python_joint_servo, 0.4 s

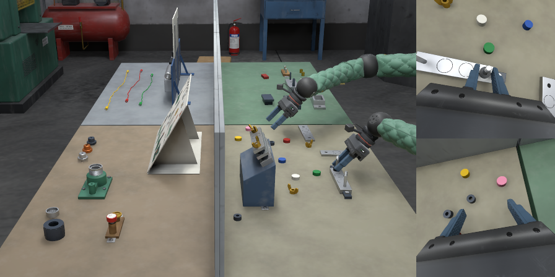R joints 79 35 -82 90 -133 61 53, 1004 -123 934, 68 11 -72, 17 -99 0, 93. L joints 75 59 -83 122 -139 74 72, 783 267 917, 65 4 -76, 6 -100 0, 27. Torso joints 623. Camera 1112 2034 1730, 7 -92 -38, -100 -7 -1
right.servo_j([1.378, 0.619, -1.438, 1.564, -2.320, 1.059, 0.920])
right.gripper.move(0.093)
left.servo_j([1.301, 1.021, -1.441, 2.121, -2.423, 1.285, 1.258])
left.gripper.move(0.027)
torso.move(0.623)

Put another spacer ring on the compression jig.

right.servo_j([1.365, 0.504, -1.437, 1.405, -2.305, 0.990, 0.842])
right.gripper.move(0.040)
left.servo_j([1.309, 1.021, -1.435, 2.125, -2.411, 1.295, 1.254])
left.gripper.move(0.044)
